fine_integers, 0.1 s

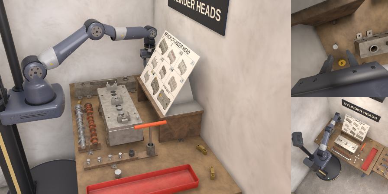R 707 137 123, -1 -1 -100, -100 -2 1, 44. Base. Camera 290 -1362 793, 22 84 -49, 97 -26 -1
70701,13655,12313,22295,-21889,-17,4436,0,0,0

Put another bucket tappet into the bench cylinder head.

72208,14328,8610,22370,-21949,-2,4436,10,19,-2
